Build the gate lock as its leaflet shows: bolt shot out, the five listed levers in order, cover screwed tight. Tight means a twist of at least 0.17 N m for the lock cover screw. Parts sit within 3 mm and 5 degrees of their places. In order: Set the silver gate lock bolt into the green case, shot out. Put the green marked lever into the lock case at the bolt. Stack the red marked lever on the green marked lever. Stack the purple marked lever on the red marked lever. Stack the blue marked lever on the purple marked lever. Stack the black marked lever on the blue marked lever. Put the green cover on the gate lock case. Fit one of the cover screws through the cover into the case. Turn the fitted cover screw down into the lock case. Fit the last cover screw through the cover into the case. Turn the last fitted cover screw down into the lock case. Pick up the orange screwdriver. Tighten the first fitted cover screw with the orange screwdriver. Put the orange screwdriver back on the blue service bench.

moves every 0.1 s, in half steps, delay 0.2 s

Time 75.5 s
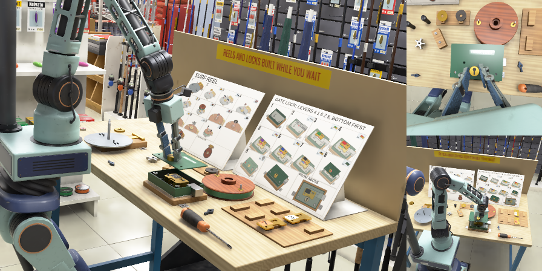C516 R489625640520594528581501441027e420498651

R499506496
hold
hold
R499512502503500499500
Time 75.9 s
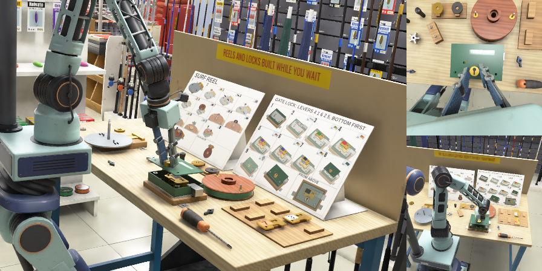C516 R488627638519594527581501441027e423499653

R501528504503500497500
R502534505503502497500
R501528504
R499516502501500498500
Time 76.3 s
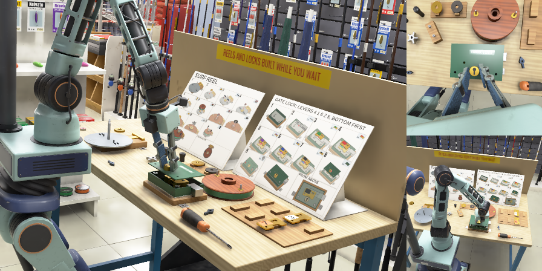C516 R488633639521593529580501440027e430500656

hold
R498498499
hold
R500500500
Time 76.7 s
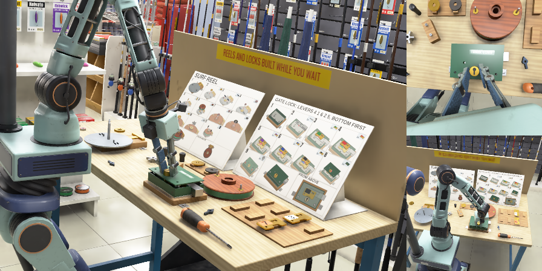C516 R488634639521593529580500440027e432501657

R500504500
R500506500
R499506502
R500506500
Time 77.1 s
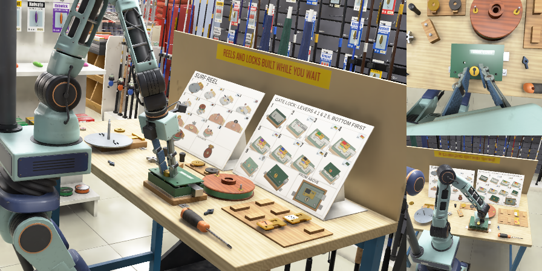C516 R488635639521593529580500440027e434502657

R498506499
R498504499
hold
R500502500
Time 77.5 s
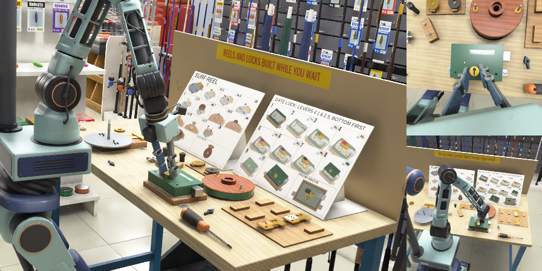C516 R488636639521593530580501440027e435502658

hold
R500498500
hold
hold
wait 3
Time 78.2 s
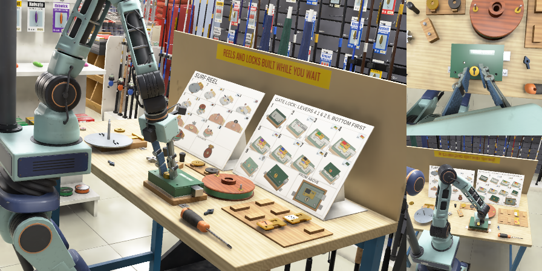C516 R488636639521593529580501440027e435502658

R500500500500500500510
R500500500500500500508
hold
hold
hold
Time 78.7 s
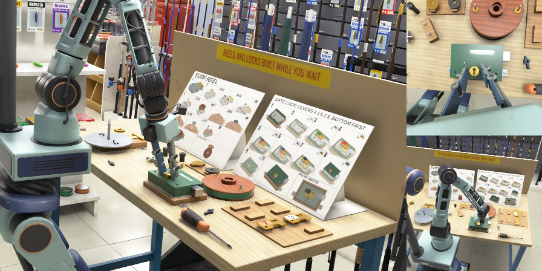C516 R488636639521593529580501440035e435502658

R499490502
R499476502
R499460510498496499500
R500454523496492501500
R500466553489486502500
